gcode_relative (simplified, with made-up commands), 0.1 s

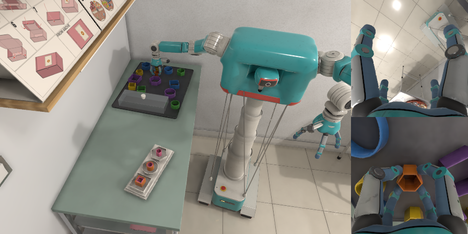R -228 -716 882, 0 1 -100, 79 -61 0, 36, tips 0 -24 124, 25 0 124, 0 25 124, -25 0 124. L 473 213 1224, 0 0 -100, 0 -100 0, 126, tips 0 73 123, 73 0 123, 0 -73 123, -73 0 123. Base. Camera 1215 -106 1929, -69 -22 -69, -31 95 1

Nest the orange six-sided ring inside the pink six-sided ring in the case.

T1 G91 G1 X0.3 Y-0.1 Z8.8 A0.0 B0.0 C0.0 S19.1
T1 M100 (thumb) 0.0 4.3 -2.0
T1 M100 (index) -5.5 0.0 -2.7
T1 M100 (middle) 0.0 -5.9 -2.7
T1 M100 (ring) 5.9 0.0 -2.7
